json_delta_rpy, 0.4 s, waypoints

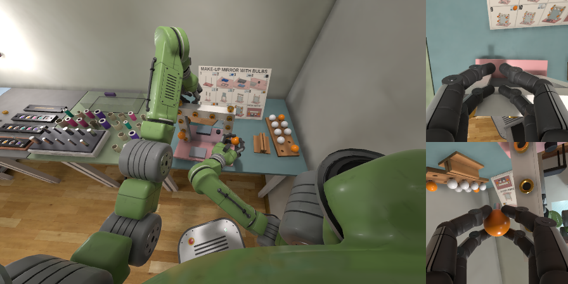R 422 -212 962, 63 -70 -34, 77 62 13, 11, tips 19 -14 145, 18 14 145, -18 14 145, -18 -14 145. L 623 -69 1069, 31 -15 -94, -43 -90 0, 4, tips 19 10 146, 18 -10 146, -18 -11 147, -18 10 147. Base. Camera 103 -22 1470, 55 -15 -82, -27 -96 0

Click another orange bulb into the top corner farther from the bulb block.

{"right": {"position": {"x": 16.8, "y": 117.4, "z": 18.1}, "rotation": {"roll": -17.5, "pitch": -9.8, "yaw": 14.9}, "grip": 0.00, "thumb": {"thumb_x": -0.8, "thumb_y": 11.7, "thumb_z": -5.1}, "index": {"index_x": 0.0, "index_y": -17.4, "index_z": -7.6}, "middle": {"middle_x": 0.0, "middle_y": -17.9, "middle_z": -7.7}, "ring": {"ring_x": 0.0, "ring_y": 18.9, "ring_z": -8.3}}, "left": {"position": {"x": -1.7, "y": 0.8, "z": -2.3}, "rotation": {"roll": 0.0, "pitch": 0.2, "yaw": 0.0}, "grip": 0.04, "thumb": {"thumb_x": 0.0, "thumb_y": 0.1, "thumb_z": 0.0}, "index": {"index_x": 0.0, "index_y": -0.2, "index_z": -0.2}, "middle": {"middle_x": 0.0, "middle_y": -1.1, "middle_z": 1.0}, "ring": {"ring_x": 0.0, "ring_y": 1.5, "ring_z": 1.1}}, "base": {"forward": 0.2, "left": -0.1, "turn_left": 0.0}}
